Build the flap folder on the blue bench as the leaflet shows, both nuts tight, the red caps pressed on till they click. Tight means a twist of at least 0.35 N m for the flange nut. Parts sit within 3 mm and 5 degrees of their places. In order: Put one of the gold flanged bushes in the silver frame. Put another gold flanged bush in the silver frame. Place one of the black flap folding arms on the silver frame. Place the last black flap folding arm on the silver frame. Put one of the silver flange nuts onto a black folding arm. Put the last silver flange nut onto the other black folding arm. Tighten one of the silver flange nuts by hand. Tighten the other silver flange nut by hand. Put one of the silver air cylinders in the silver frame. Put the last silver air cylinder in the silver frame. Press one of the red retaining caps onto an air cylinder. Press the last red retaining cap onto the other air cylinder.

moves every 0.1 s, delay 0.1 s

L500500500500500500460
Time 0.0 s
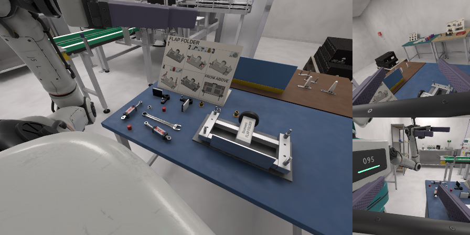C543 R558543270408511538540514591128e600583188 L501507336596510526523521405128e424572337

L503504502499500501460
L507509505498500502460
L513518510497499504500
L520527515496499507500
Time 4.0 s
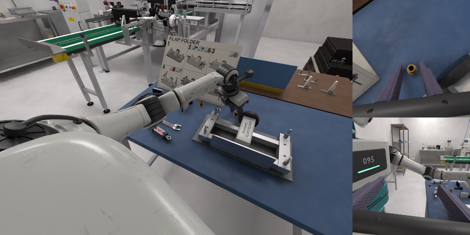C543 R558543270408511538540514591128e600583189 L572619390544587523546500411039e478573339

hold
L500500500500500500460
hold
hold
hold
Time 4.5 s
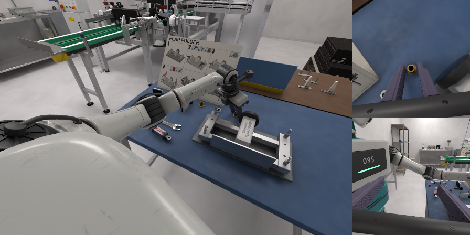C543 R558543270408511538540514591128e600583189 L573619390545587523546500411017e478573339

hold
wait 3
L500491500
L500481499
L500468497e503492503
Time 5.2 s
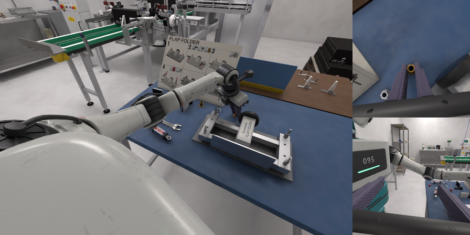C543 R558543270408511538540514591128e600583188 L573617390545587523546500411016e478572340

L501459492
L503455483500501500500
L504456474500502500500
L505462464500502501500
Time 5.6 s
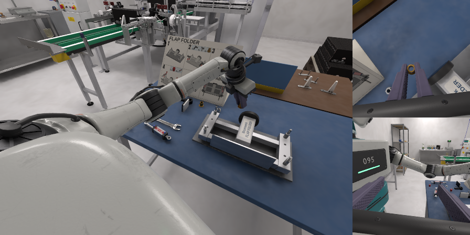C543 R558543270408511538540514591128e600583189 L573598385545586523545500411016e479567341

L506469457499502501500
L508476453499503500500
L508482450500503500500
L508488448500503501500e514504492
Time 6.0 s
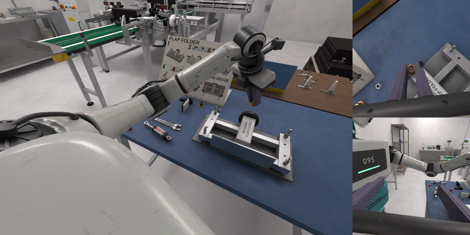C543 R558543270408511538540514591128e600583189 L576585366546586521542500409016e482566341

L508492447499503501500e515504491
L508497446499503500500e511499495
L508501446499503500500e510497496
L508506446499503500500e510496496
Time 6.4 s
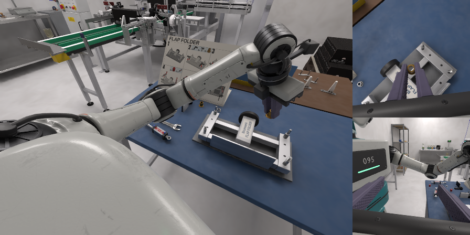C543 R558543270408511538540514591128e600583189 L580582342546586520538501408016e488566338

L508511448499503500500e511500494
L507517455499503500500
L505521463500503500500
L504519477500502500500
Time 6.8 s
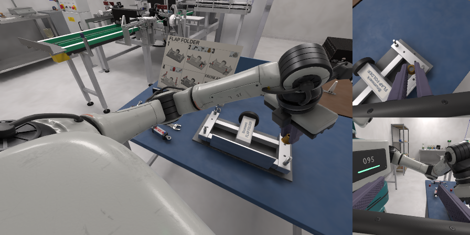C543 R558543270408511538540514591128e600583189 L583587322547587517535500406016e491567335

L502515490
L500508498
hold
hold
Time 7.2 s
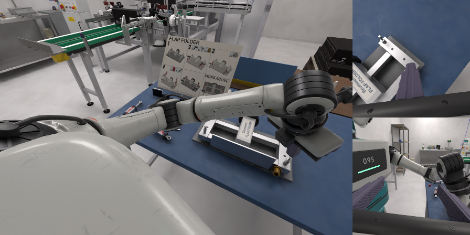C543 R558543270408511538540514591128e600583189 L584594316547587517533500406000e492571333

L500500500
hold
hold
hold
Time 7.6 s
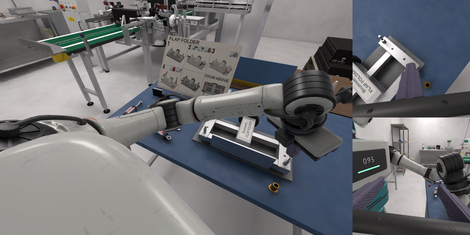C543 R558543270408511538540514591128e600583189 L584594316547587517533500406000e492571333

L496503495500501500540
L491506489500502500500
L484510482500504500500
L480514476500506500500
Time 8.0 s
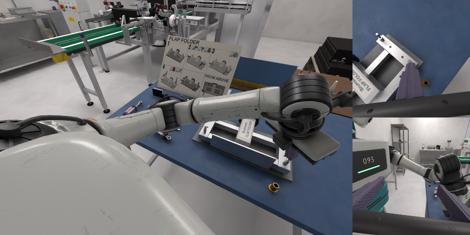C543 R558543270408511538540514591128e600583189 L581595313548587516531500405000e489573333

L479517475500507500500
L482517478500507500500
L488515486500505501500
L494512492499503501500
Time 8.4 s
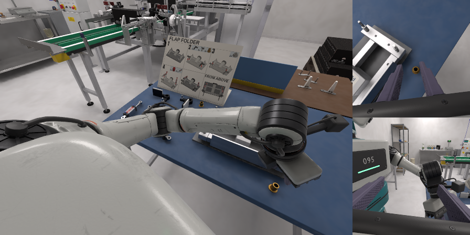C543 R558543270408511538540514591128e600583189 L572603303549586511521500402040e484579333

L497507497
L499502499
hold
hold
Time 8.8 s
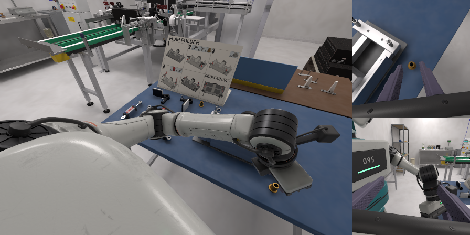C543 R558543270408511538540514591128e600583189 L571605301549587510520500402040e483580333

L502505501
L504511501
L506517501
L507520502
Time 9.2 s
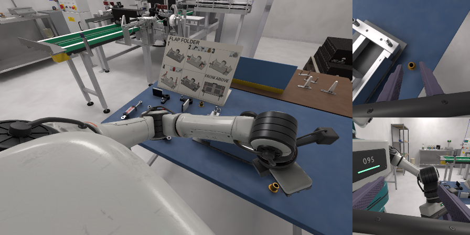C543 R558543270408511538540514591128e600583189 L572608301549587509520500402040e482581332

L507520502
L506519501
L504516500
L503510501
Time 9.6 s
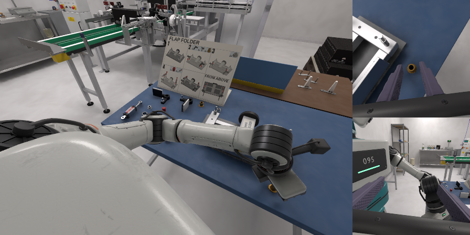C543 R558543270408511538540514591128e600583189 L575617302549587509520500402040e481584331

L502505501
hold
hold
L499500500501501500460
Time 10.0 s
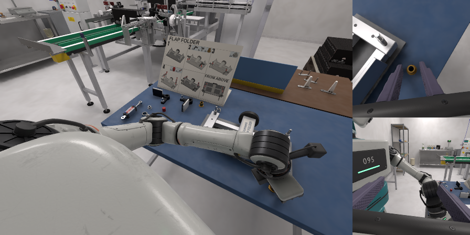C543 R558543270408511538540514591128e600583189 L576619302549587510520500402040e481584331

hold
L500500500500500500500
hold
hold
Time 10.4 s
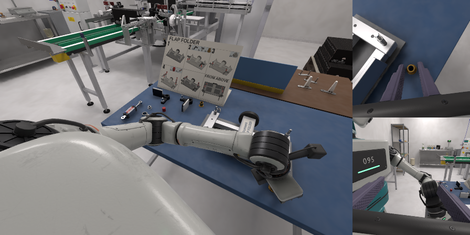C543 R558543270408511538540514591128e600583189 L576619302549587510519500402017e481584331

hold
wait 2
L500493500
L501485501
L503475504500499500500
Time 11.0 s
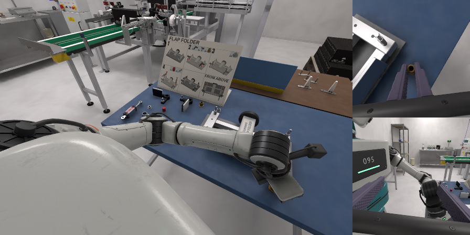C543 R558543270408511538540514591128e600583189 L576617302549587510519500402016e482583331

L506468509500497500500
L509464515500495500500
L512463521500494500500
L513467522500494500500
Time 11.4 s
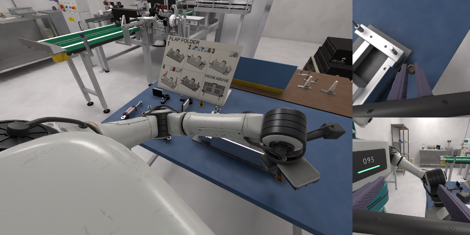C543 R558543270408511538540514591128e600583189 L579603308548587512524500403016e488575333

L512474520500495500500
L508485515500496500500
L505495509501496499500
L503500504
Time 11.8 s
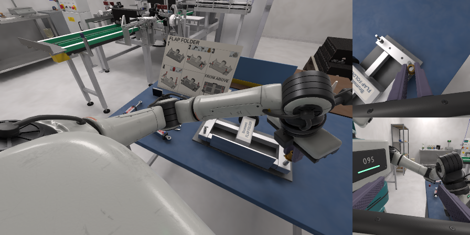C543 R558543270408511538540514591128e600583189 L583593316547587516532500405016e492570334

hold
hold
hold
L505501502
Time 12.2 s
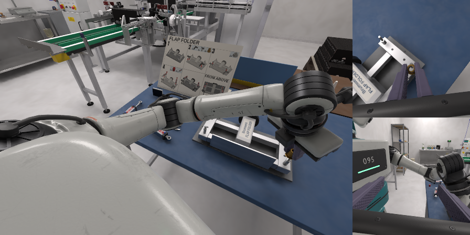C543 R558543270408511538540514591128e600583189 L584594316547586517533501406016e492570334

L509502504
L509502503
L507503502500500500500
L505504501
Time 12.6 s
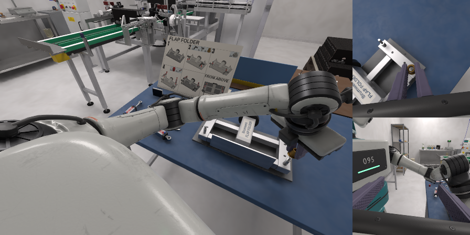C543 R558543270408511538540514591128e600583189 L588595317547587517533500406016e494569333

L502505501
L500506500
L500506500
L500506500
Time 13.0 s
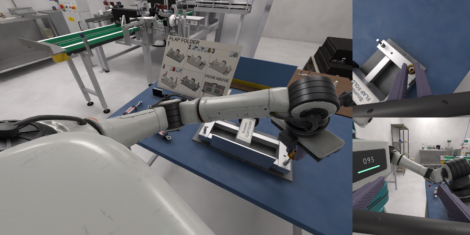C543 R558543270408511538540514591128e600583189 L588597318547587517533500405016e493570332

L500507500
L500508500e498507497
L500509500
L500509500
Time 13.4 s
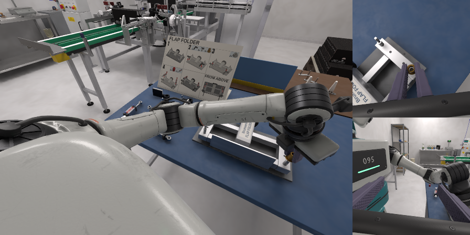C543 R558543270408511538540514591128e600583188 L588601318547587517533500405016e493573331

L500509501
L500510500
L500513500
L501515500
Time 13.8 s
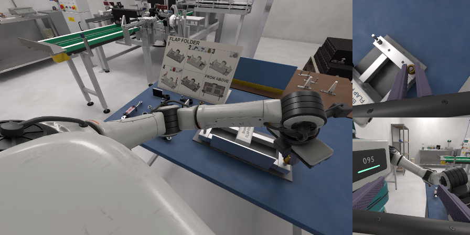C543 R558543270408511538540514591128e600583188 L588606318547587517533501406016e491575331

L500509500
L500504500
hold
hold
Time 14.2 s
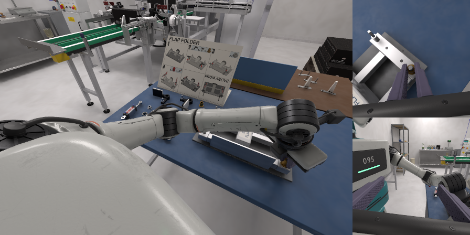C543 R558543270408511538540514591128e600583188 L588608318547587517533500406016e490576331

L500501500499500500514
hold
hold
hold
hold
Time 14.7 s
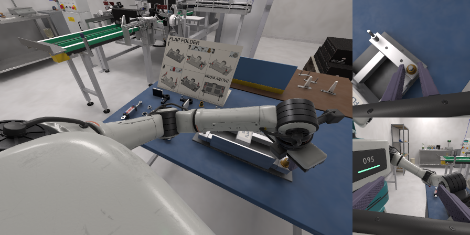C543 R558543270408511538540514591128e600583188 L588608318547587516533500406030e490576331

hold
L500491500
L500482501500500500509
L499472508500498500500
L497467517500497501500
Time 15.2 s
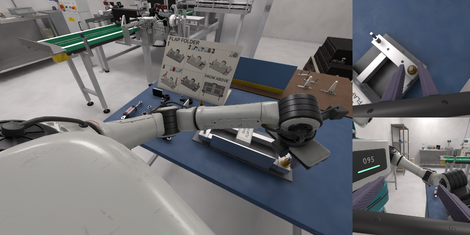C543 R558543270408511538540514591128e600583189 L588603318547587516533500406030e492573332

L494469531500495501500
L490477542500492501500
L486484547499491501500
L483490549499490501500
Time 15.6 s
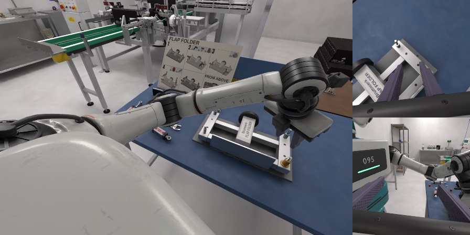C543 R558543270408511539540514591128e600583188 L584591333544587520542500409039e489566337

L478496548500490501500
L473500546500490501500e478501510
L470504544500490501500
L469506543500491501500
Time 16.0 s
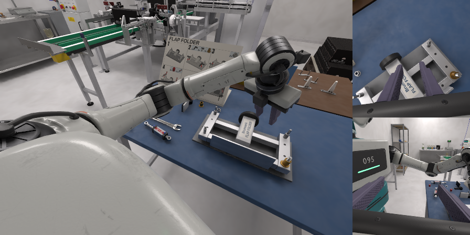C543 R558543270408511539540514591128e600583188 L574589354539588526555499417039e479565342

L468507542501491500500
L467509541501490500500
L467509540500490500500
L466510539500491500500
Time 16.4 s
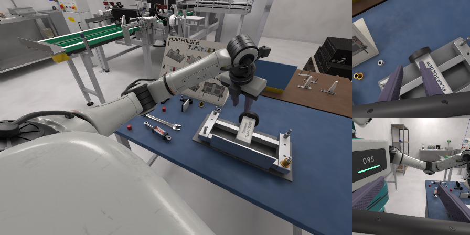C543 R558543270408511539540514591128e600583188 L559593373535588532567500426039e467566345

L465510539501491500500
L465511539501491500500
L466511539501490499500
L466513538501490499500
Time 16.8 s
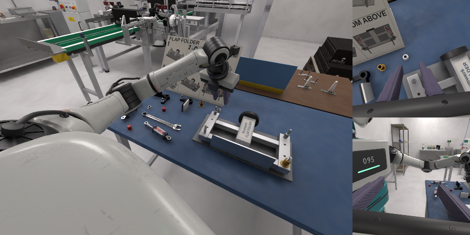C543 R558543270408511539540514591128e600583188 L544597390531588537577500436039e454566346

L469514534501491500500
L474514529501492500500
L483513520501494499500
L491511510501496499500e496508497
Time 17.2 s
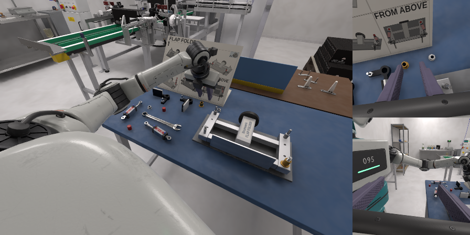C543 R558543270408511539540514591128e600583188 L531604405526587541585500447039e448567346

L497506504e499506498
hold
L500500500
hold
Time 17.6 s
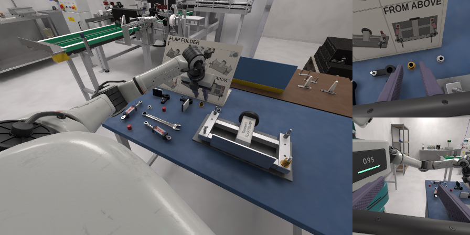C543 R558543270408511538540514591128e600583189 L530606406526587543586500449039e447568345

L500501500
L501505501
L501510503
L502516505
L503520506
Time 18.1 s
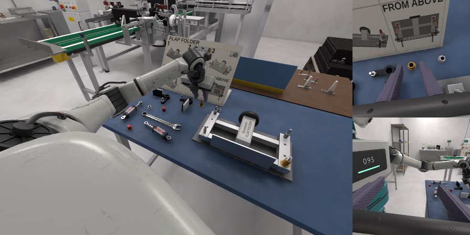C543 R558543270408511538540514591128e600583189 L530610408526587543586500449039e448569345

L503520506
L503518505
L503514504
L502510502
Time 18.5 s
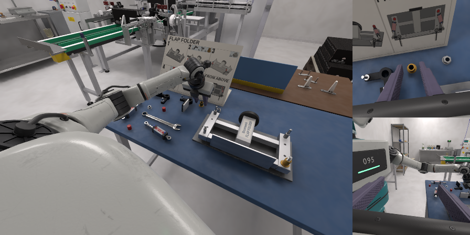C543 R558543270408511538540514591128e600583189 L531618410526587542586500449039e450571344

L501505501
hold
hold
L499500500500500500461
hold
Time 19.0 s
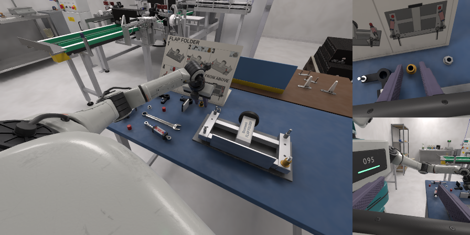C543 R558543270408511538540514591128e600583189 L532619410526587543586500449039e450572344

hold
hold
hold
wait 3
L501492500
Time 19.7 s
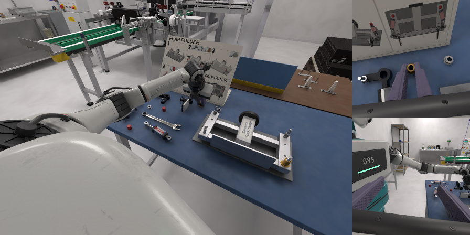C543 R558543270408511538540514591128e600583189 L531619410526587542586500449016e450572344

L500483498
L498476487500501501500
L497472474500503501500
L495474463500505500500
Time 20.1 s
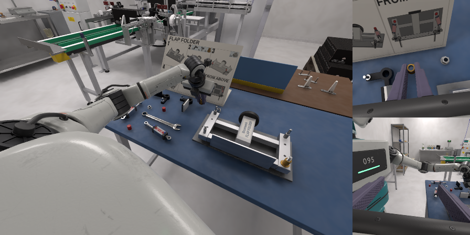C543 R558543270408511538540514591128e600583189 L531611406526587543585500447016e447569345

L493478455499506500500
L493482452499506500500
L493484451499506501500
L493486450498506501500
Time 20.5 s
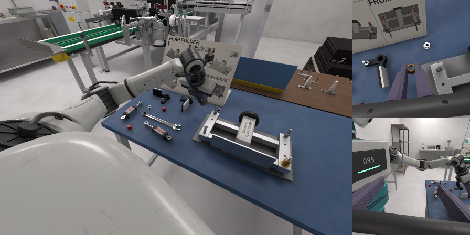C543 R558543270408511538540514591128e600583189 L528601387530586541580500440016e438567344

L493486450498506500500
L493487450499506500500
L493488450499506501500
L494491454499506501500
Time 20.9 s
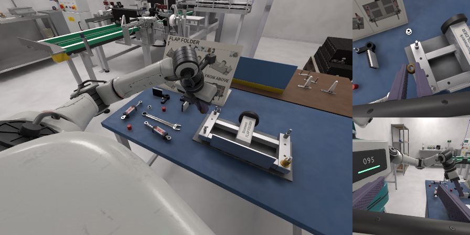C543 R558543270408511538540514591128e600583189 L525595365533587537574500433016e434566344

L495495460499506500500
L496501472499505500500
L498505484500503500500
L499505493
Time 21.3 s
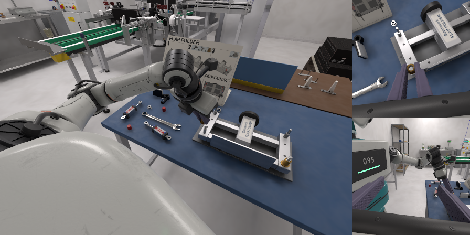C543 R558543270408511538540514591128e600583189 L523594350536587534569500428016e432566343

L500502498
hold
hold
L504500503
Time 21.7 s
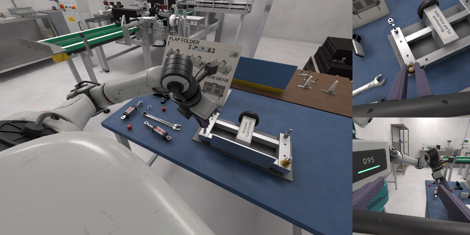C543 R558543270408511538540514591128e600583189 L523595349536587534569500427016e432566343

L507501507
L508502507
L506503506
L504504504
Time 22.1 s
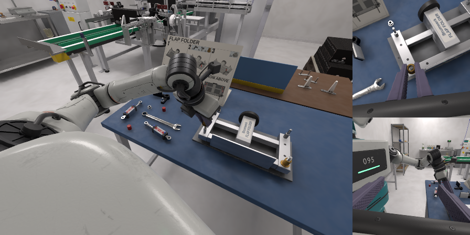C543 R558543270408511538540514591128e600583189 L526595351536587534569500427016e435567344

L502505501
L501505500
L500506500
L500506500
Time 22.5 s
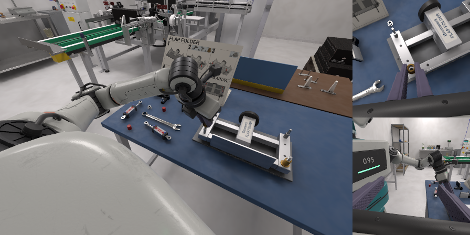C543 R558543270408511538540514591128e600583189 L527598352536587534569500427016e434568343

L500506500
L500508500
L499509500
L499508500
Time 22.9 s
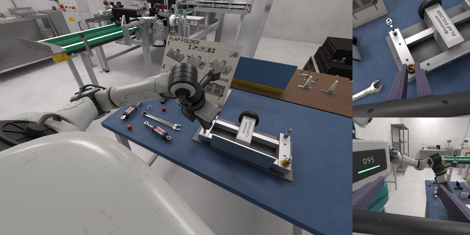C543 R558543270408511538540514591128e600583189 L527601352536587534569500427016e433569342

L500508500
L500510500
L500512500
L500511500
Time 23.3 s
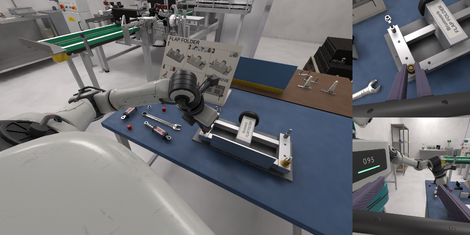C543 R558543270408511538540514591128e600583189 L527606352536587534569500427016e432570341

L500509500
hold
L500501500
hold
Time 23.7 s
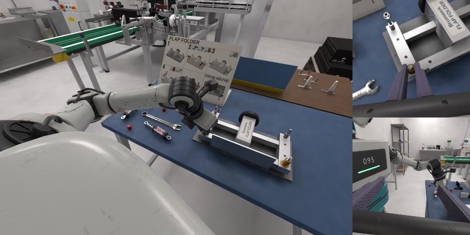C543 R558543270408511538540514591128e600583189 L527608352536587534569500427016e431570341

hold
L501500500499500500513
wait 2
L500501500
hold
